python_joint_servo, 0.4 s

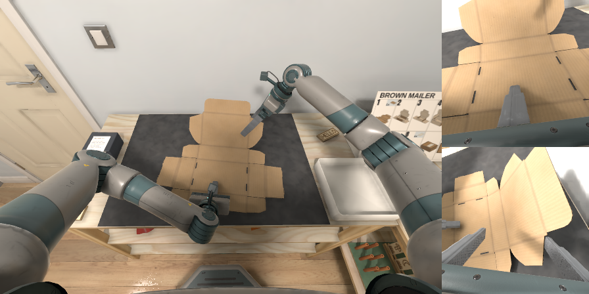R joints 57 31 -53 82 80 -82 -22, 693 -135 149, 4 47 -88, 87 -44 -20, 128. L joints 56 18 -118 121 -8 -98 111, 483 14 19, 78 -11 -62, -13 -99 1, 0. Torso joints 799. Base. Head -1 52. Camera 129 -3 716, 62 -1 -79, -2 -100 0
right.servo_j([0.999, 0.546, -0.928, 1.426, 1.392, -1.434, -0.378])
right.gripper.move(0.128)
left.servo_j([0.972, 0.315, -2.055, 2.114, -0.134, -1.704, 1.929])
left.gripper.move(0.000)
torso.move(0.799)
base.move(0.000, 0.000, 0.000)
head.move(-0.020, 0.902)

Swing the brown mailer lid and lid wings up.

right.servo_j([0.976, 0.692, -0.916, 1.831, 1.451, -1.490, -0.300])
left.servo_j([0.970, 0.319, -2.052, 2.096, -0.100, -1.675, 1.926])
torso.move(0.798)
